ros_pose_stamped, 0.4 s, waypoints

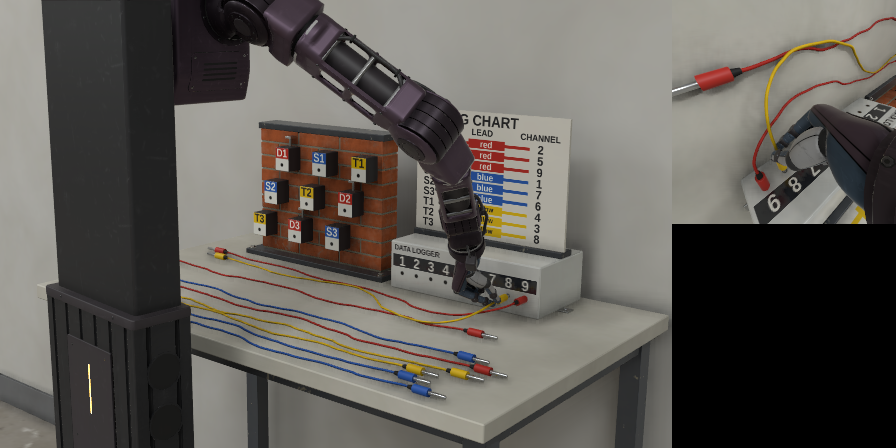R 494 -296 38, 68 -40 -62, -8 80 -60, 0, tips 13 32 105, 15 44 106, 6 36 57, -8 34 52, -17 33 47. Base. Camera -912 -1335 561, 68 70 -22, 72 -70 0
pose: {position: {x: 0.4940, y: -0.2962, z: 0.0378}, orientation: {x: -0.152, y: 0.887, z: -0.281, w: 0.334}}
gripper: {position: 0.0000}
thumb: {thumb_x: 0.0131, thumb_y: 0.0316, thumb_z: 0.1048}
index: {index_x: 0.0147, index_y: 0.0444, index_z: 0.1059}
middle: {middle_x: 0.0056, middle_y: 0.0364, middle_z: 0.0574}
ring: {ring_x: -0.0081, ring_y: 0.0336, ring_z: 0.0522}
little: {little_x: -0.0173, little_y: 0.0333, little_z: 0.0471}
base: {forward: 0.0000, left: 0.0000, turn_left: 0.000}

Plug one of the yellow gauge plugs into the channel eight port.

pose: {position: {x: 0.5121, y: -0.2956, z: 0.0397}, orientation: {x: -0.149, y: 0.886, z: -0.286, w: 0.333}}
thumb: {thumb_x: 0.0145, thumb_y: 0.0531, thumb_z: 0.0959}
index: {index_x: 0.0176, index_y: 0.0228, index_z: 0.0957}
middle: {middle_x: 0.0056, middle_y: 0.0364, middle_z: 0.0534}
ring: {ring_x: -0.0081, ring_y: 0.0336, ring_z: 0.0498}
little: {little_x: -0.0175, little_y: 0.0333, little_z: 0.0447}
base: {forward: -0.0003, left: 0.0000, turn_left: -0.001}
